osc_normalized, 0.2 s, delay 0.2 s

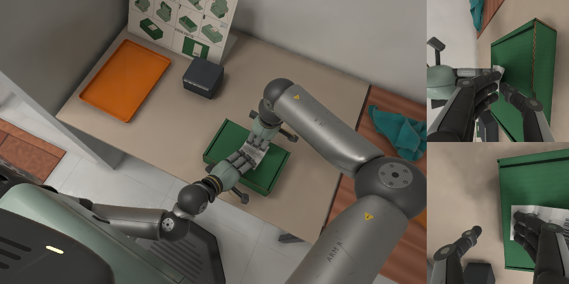R 587 -73 98, 16 1 -99, -99 -2 -16, 57, tips 0 -39 145, 23 36 146, 0 36 146, -23 36 146. L 463 -74 117, 83 -25 -49, -49 6 -87, 1, tips 0 11 145, 23 -4 145, 0 -8 146, -23 -5 145. Base. Camera 186 -108 942, 32 17 -93, 53 -85 2

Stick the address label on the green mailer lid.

[0.000, 0.000, 0.000, 0.000, 0.000, 0.000, 0.03, 0.000, 0.000, 0.000, 0.000, 0.000, 0.000, 0.000, 0.007, 0.002, 0.000, 0.006, 0.002, 0.000, 0.000, 0.000, 0.000, 0.000, 0.000, 0.66, 0.000, 0.048, -0.001, 0.000, -0.042, 0.004, 0.000, -0.029, 0.000, 0.000, -0.039, 0.003, 0.000, 0.000, 0.000]
